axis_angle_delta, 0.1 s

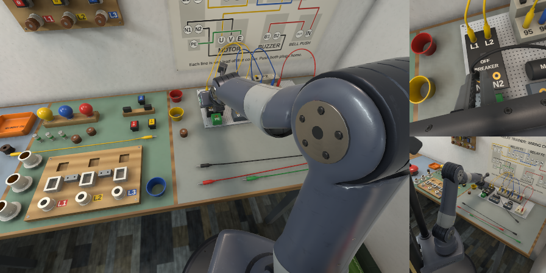R 518 337 73, 54 35 -77, 55 -83 0, 10. Base. Head 20 52. Camera 11 180 545, 58 21 -79, 34 -94 0

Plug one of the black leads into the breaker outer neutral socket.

position: -0.1 -0.1 -0.4; rotation: -0.47 0.88 -0.03 0.5; gripper: 0.0
base: 0.0 0.0 0.0
